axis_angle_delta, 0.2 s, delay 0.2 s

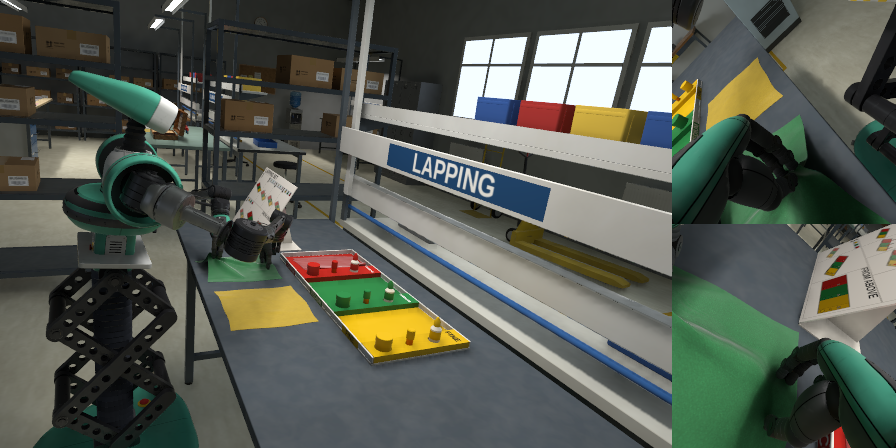R 477 -14 867, 0 0 -100, 14 99 0, 43, tips 15 18 125, 23 76 126, 7 76 126, -10 40 66, -21 39 60. L 298 0 905, -1 0 -100, 15 99 0, 0, tips 16 -38 123, 24 -51 125, 5 -47 125, -10 -43 56, -22 -42 51. Base. Camera -117 -1492 1491, 49 83 -27, 87 -48 11

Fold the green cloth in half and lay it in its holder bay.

right position: 0.0 0.0 -0.5; gripper: 4.3; thumb: 0.0 0.0 0.0; index: 0.0 0.0 0.0; middle: 0.0 0.0 0.0; ring: 0.0 0.0 0.0; little: 0.1 0.0 0.0
left thumb: 0.1 -1.4 -0.5; index: -0.2 0.7 -0.3; middle: 0.0 0.8 -0.5; ring: 0.0 0.0 0.0; little: 0.1 0.1 0.0
base: 0.0 0.0 0.0
